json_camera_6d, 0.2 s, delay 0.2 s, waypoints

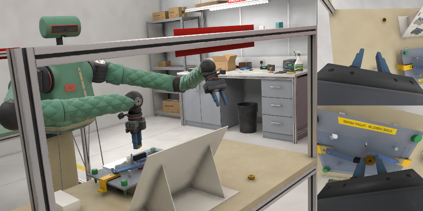R -96 181 1618, 8 98 18, 39 -20 90, 29. L 316 -12 1779, 30 89 -33, -90 15 -40, 36. Base. Camera 616, -8 -98 -18
{"right": {"position": [-0.096, 0.181, 1.618], "rotation": [-0.917, 0.003, 0.400, 0.391, -0.199, 0.899], "gripper": 0.029}, "left": {"position": [0.316, -0.012, 1.779], "rotation": [0.310, -0.424, -0.851, -0.901, 0.154, -0.405], "gripper": 0.036}, "base": [0.000, 0.000, 0.000]}

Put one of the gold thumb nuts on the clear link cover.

{"right": {"position": [-0.129, 0.193, 1.626], "rotation": [-0.954, 0.022, 0.298, 0.288, -0.195, 0.938], "gripper": 0.000}, "left": {"position": [0.316, -0.011, 1.779], "rotation": [0.305, -0.423, -0.854, -0.904, 0.153, -0.399], "gripper": 0.036}, "base": [0.000, 0.000, 0.000]}
